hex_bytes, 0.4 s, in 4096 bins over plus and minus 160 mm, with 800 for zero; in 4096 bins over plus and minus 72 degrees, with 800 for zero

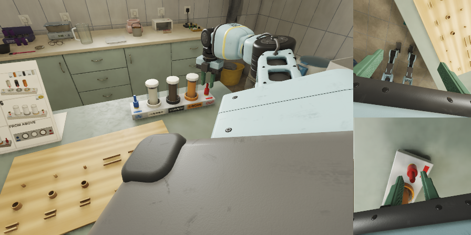R 146 406 737, 1 100 0, 78 -1 -62, 34. L -299 184 60, 0 100 0, 34 0 94, 110. Base. Head -70 40. Camera 502, 0 64 77, 100 0 0

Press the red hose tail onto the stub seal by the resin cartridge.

70E8C73D98067ED7FFB15800800800800800800000800800800800800
